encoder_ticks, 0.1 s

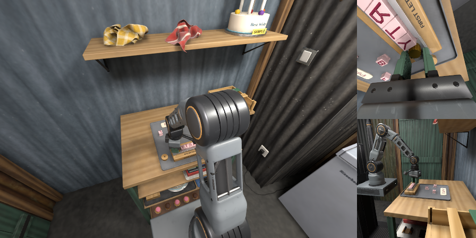R joints -1 17 123 0 40 115, 433 4 921, 1 0 -100, -91 42 -1, 27. Torso joints 489. Base. Camera 18 138 1523, 69 -25 -67, -34 -94 0
2042,2242,3442,2047,2504,3361,27,489,0,0,2048

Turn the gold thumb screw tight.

2038,2233,3456,2049,2500,3101,27,489,0,0,2048
